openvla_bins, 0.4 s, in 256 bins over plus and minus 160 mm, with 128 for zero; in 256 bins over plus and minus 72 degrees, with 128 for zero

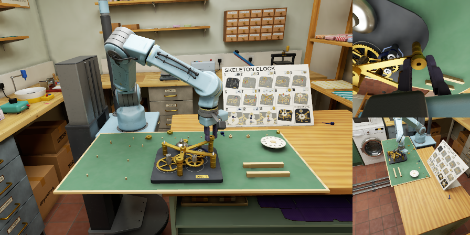R 118 72 847, 5 92 38, 85 -24 47, 25. Base. Camera 482, -5 -92 -38

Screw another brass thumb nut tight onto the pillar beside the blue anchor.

127 125 136 132 201 158 53 128 128 128
